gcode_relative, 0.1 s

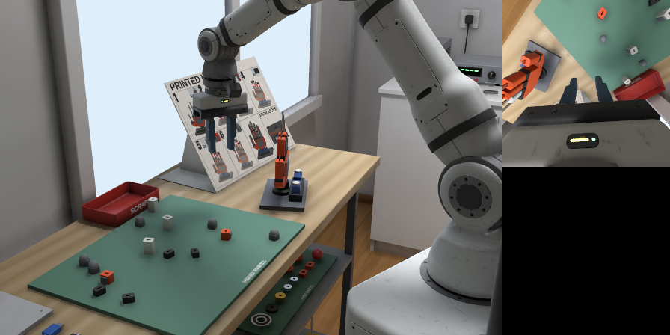R 648 67 170, -1 0 -100, 20 98 0, 35. Base. Camera -359 812 600, 72 -59 -36, -64 -77 0

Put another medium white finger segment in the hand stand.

G91 G1 X0.3 Y15.9 Z-11.9 A0.0 B0.1 C4.2 S34.6
